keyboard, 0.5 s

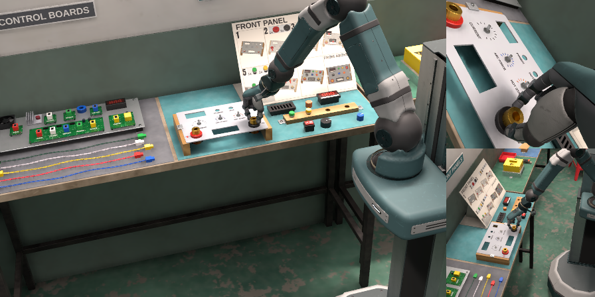R 35 1042 1707, 0 100 -1, -62 0 79, 10, tips 11 31 125, 19 66 126, 7 45 69. Base. Camera 1117, -4 56 83, 100 6 0

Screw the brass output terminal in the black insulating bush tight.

> x3 thumb -11 4 0 index 10 -3 0
